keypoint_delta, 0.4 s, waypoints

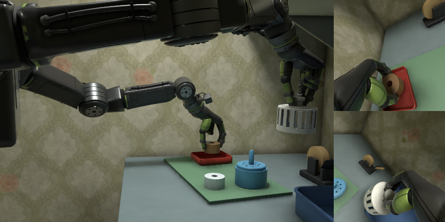R 306 80 818, 1 100 -2, 90 0 44, 15, tips 16 31 124, 24 61 125, 6 62 126, -10 43 56, -22 42 51. L 155 269 1178, 1 100 -1, -85 0 -52, 47, tips 16 -16 125, 24 -77 126, 6 -78 125, -10 -43 56, -22 -42 51. Base. Camera 344, 0 13 99, 100 0 0

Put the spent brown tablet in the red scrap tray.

R500500500513500506487500493t501521493i498491497m500487494r500499500l500500500 L498525507513500507487500491t501481497i499509499m500509498r500501500l500500500 B500500500
